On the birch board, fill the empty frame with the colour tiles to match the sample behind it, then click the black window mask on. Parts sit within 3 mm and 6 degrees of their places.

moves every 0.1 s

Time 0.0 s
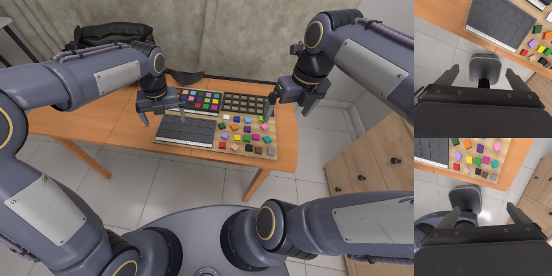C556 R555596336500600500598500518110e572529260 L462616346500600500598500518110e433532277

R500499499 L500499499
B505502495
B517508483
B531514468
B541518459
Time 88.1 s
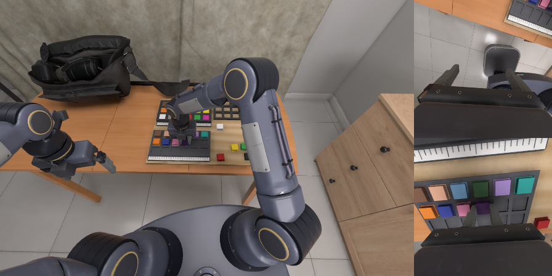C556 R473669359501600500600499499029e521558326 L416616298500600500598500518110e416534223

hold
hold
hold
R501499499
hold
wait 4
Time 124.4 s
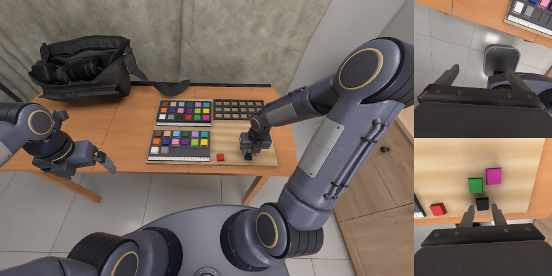C556 R544666343500600500600500500040e565540309 L416616298500600500598500518110e415533224

Re504502500
R499500499
hold
hold
hold
R500505499
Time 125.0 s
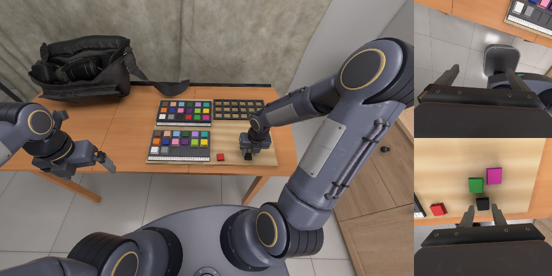C556 R543666343500600500600500500040e566541309 L416616298500600500598500518110e415534224

R500510499
R500512499
R500510499
hold
hold
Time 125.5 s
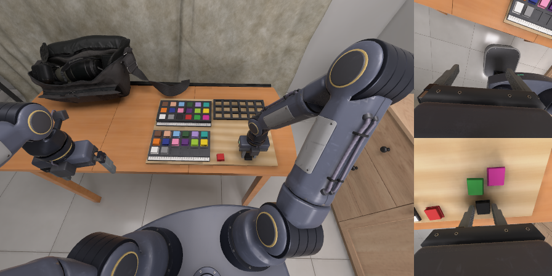C556 R543671343500600500600500500040e564543313 L416616298500600500598500518110e415534223

hold
R500500499500500500460
hold
hold
hold
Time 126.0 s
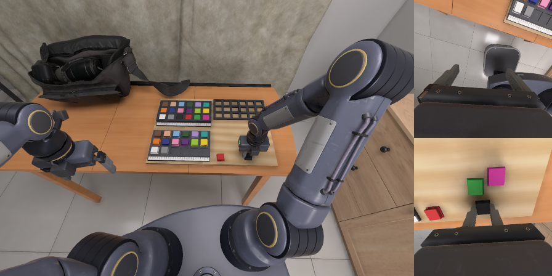C556 R543671343500600500600500500029e564543313 L416616298500600500598500518110e415534224

hold
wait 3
R500489500
R496479500
R479476500
R461481501499500499500
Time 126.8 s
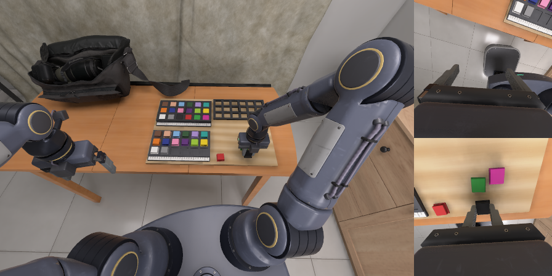C556 R540665343500600500600500500029e564540309 L416616298500600500598500518110e415534224

R450488503498500498500
R447494504498500498500
R447499503498500499500
R448500503
R448500503499500499500
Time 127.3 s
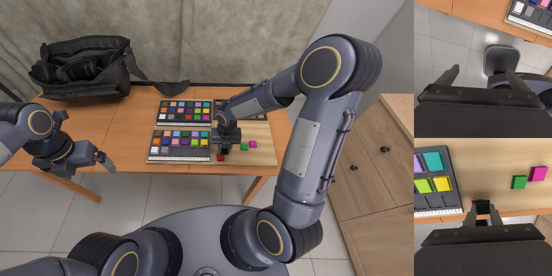C556 R514662345503600497600497500029e549542315 L416616298500600500598500518110e415534223

R447499503499500499500
R448499503499500499500
R448499503498501499500
R448500503
R448500503499500499500e467517510
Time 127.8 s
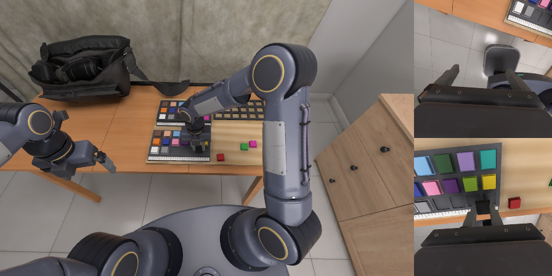C556 R487662346506600494600494500029e530548320 L416616298500600500598500518110e416534223

R447501503499500499500
R450502503499500499500
R458505502
R469506502
R485505501
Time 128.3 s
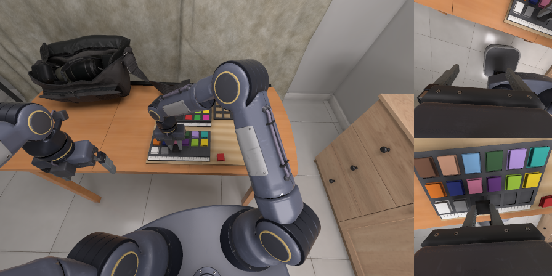C556 R463664347508599493600492500029e514558323 L417616298500600500598500518110e416534223

R495501500
hold
hold
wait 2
R502500500
hold
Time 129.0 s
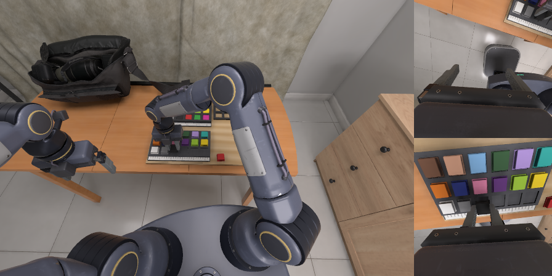C556 R462664348507599493600493500029e513558324 L417616298500600500598500518110e416534223

R502499500
hold
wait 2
R501506499
R501512499
R500511500
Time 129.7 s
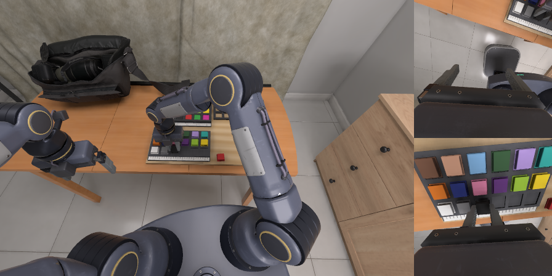C556 R462667348507599493600493500029e512559324 L417616298500600500598500518110e416534223

R498504502501500502500
R499502501505500505500
R501502499507500507500
R502502499506500505500
hold
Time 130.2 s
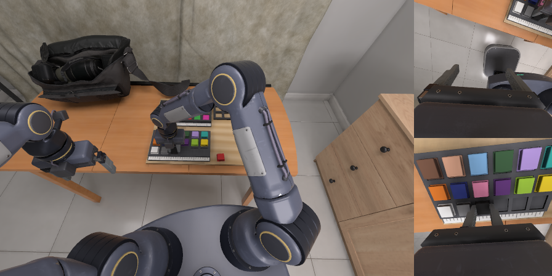C556 R462669348500600500600500500029e514557323 L416616298500600500598500518110e416534223

hold
hold
R501499499500500500510
R501499499500500500506
hold
hold
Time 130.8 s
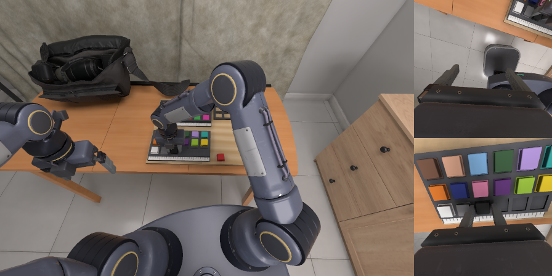C556 R462669348500600500600500500039e514557323 L417616298500600500598500518110e416534223

hold
hold
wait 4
R502491500
R507483499500500500505
R525482496500499500500
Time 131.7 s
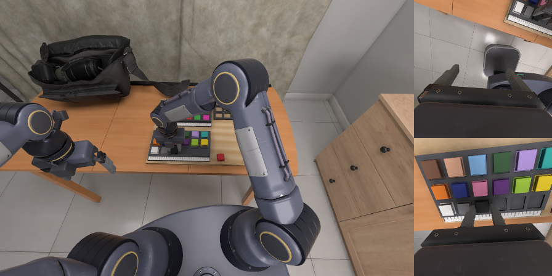C556 R463666348500600500600500500035e515555322 L417616298500600500598500518110e416534223

R544488493
R555493492500498500500
R555497492500498500500
R555499491500498500500
R557500491500498500500e540488493
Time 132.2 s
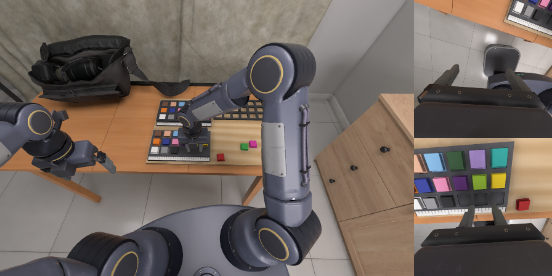C556 R488663345500600500600500503040e533545318 L416616298500600500598500518110e416534223

R557501491500498500500
R554503492500498500500
R544506493
R532509495
R517507497
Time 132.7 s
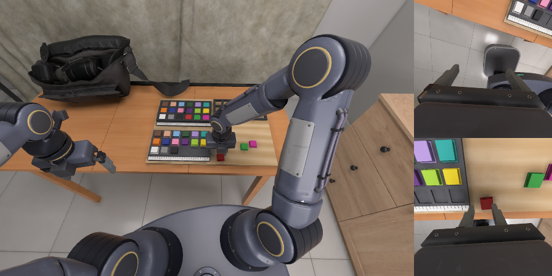C556 R511665342499600500600501505040e548542315 L416616298500600500598500518110e415534224

hold
hold
hold
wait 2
R499500499
hold
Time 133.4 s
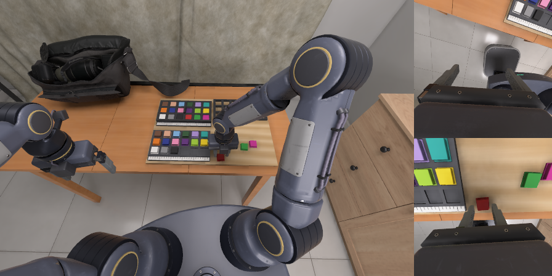C556 R513666341500600500600500505040e548542315 L416616298500600500598500518110e415534223

hold
hold
R501505500500499500500
R501511500
R500513499
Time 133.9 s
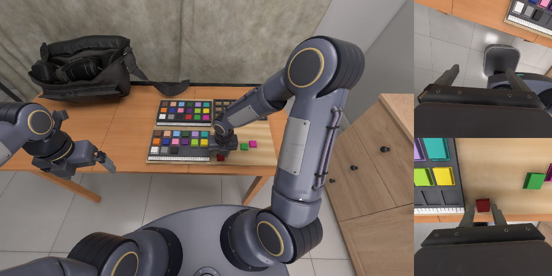C556 R513669341500600500600500506040e547543317 L416616298500600500598500518110e415534223

R500510499
hold
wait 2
R501500499500500500460
hold
hold
